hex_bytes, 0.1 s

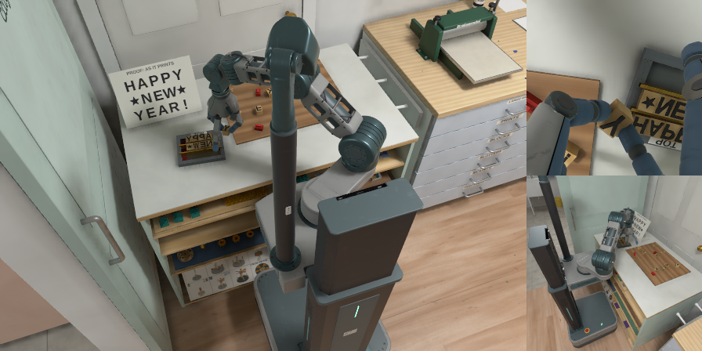R -184 1127 1114, 0 100 0, -94 0 33, 18, tips 0 -18 156, 99 0 155, 0 19 157, -98 0 155. Base. Camera 1206, -4 78 62, 100 5 0

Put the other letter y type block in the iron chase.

8CE89D83F8027FD67BFA7800800800800800800800800800800800800800800800
